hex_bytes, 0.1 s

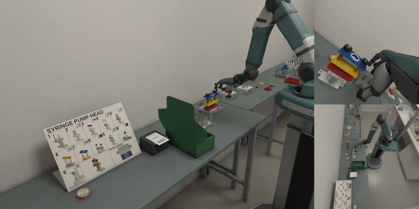R 368 535 1371, -19 95 24, -57 -31 76, 42, tips 15 9 116, 15 89 117, 6 43 74. Base. Camera 763, -2 39 92, 100 4 0

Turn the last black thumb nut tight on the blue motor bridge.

8567E17F580281C7CE93E8008008008037F4807800800800800800800
